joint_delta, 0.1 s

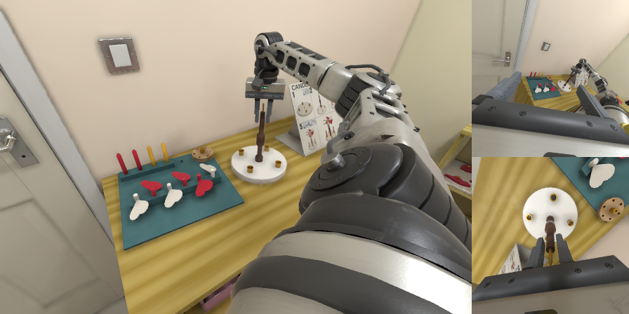R joints 41 86 -27 68 -98 101 -134, 341 -635 194, 0 0 -100, 91 41 0, 24. L joints 60 33 13 127 -81 94 23, 345 166 499, 45 -88 -17, -86 -48 20, 110. Torso joints 424. Base. Head -58 37. Camera 87 -74 492, 43 -68 -60, -84 -54 0

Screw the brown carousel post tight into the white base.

R501500499500500500440500 B500500500
